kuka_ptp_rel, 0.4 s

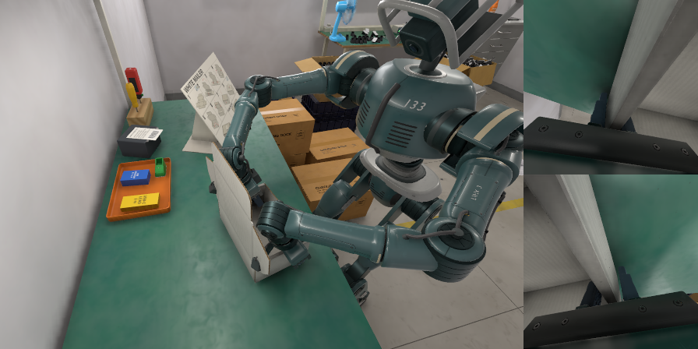R joints 85 22 -98 72 -73 94 -130, 458 -108 29, -41 1 -91, -2 -100 0, 28. L joints 81 22 -93 73 -80 98 -130, 460 119 26, -39 3 -92, -2 -100 -3, 15. Torso joints 333. Base. Camera 736 382 632, -38 -64 -66, -87 49 3

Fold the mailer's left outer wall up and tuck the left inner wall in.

R: PTP_REL {A1 -0.03, A2 -0.07, A3 -0.01, A4 -0.13, A5 0.00, A6 0.02, A7 -0.06}
L: PTP_REL {A1 0.36, A2 -1.81, A3 -1.85, A4 -1.23, A5 -1.76, A6 1.58, A7 -0.04}
L: GRIP(22.2)
